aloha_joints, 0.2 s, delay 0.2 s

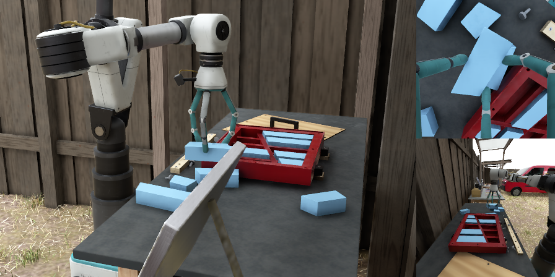R joints 105 65 -90 133 98 -96 -28, 460 -267 124, 0 -5 -100, -9 99 -5, 61, tips 0 -39 200, 30 18 199, -31 19 199. Torso joints 288. Base. Camera 883 -1421 521, -33 90 -30, 94 35 0
[1.825, 1.143, -1.567, 2.324, 1.703, -1.684, -0.481, 0.35, 0.000, -0.039, 0.200, 0.030, 0.018, 0.199, -0.031, 0.019, 0.199, 0.288, 0.000, 0.000, 0.000]

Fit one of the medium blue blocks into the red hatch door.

[1.822, 0.759, -1.573, 2.239, 1.721, -1.654, -0.150, 0.34, 0.000, -0.035, 0.199, 0.032, 0.018, 0.199, -0.032, 0.018, 0.199, 0.289, 0.000, 0.000, 0.000]
